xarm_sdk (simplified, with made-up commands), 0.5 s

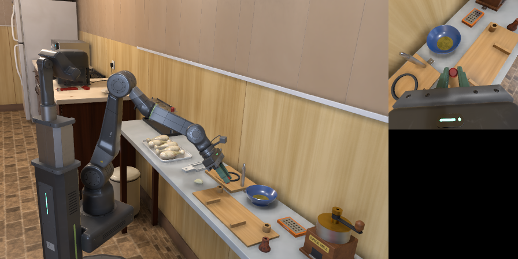R 195 -578 89, 12 -64 -76, -98 -18 0, 21. Base. Camera -955 -1031 691, 84 45 -31, 49 -87 6
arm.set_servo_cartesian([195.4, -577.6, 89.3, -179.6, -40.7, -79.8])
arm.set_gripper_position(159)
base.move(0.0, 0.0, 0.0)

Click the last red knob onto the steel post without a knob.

arm.set_servo_cartesian([195.4, -576.8, 90.6, -179.6, -40.7, -79.8])
arm.set_gripper_position(0)
base.move(32.8, 68.7, 0.1)
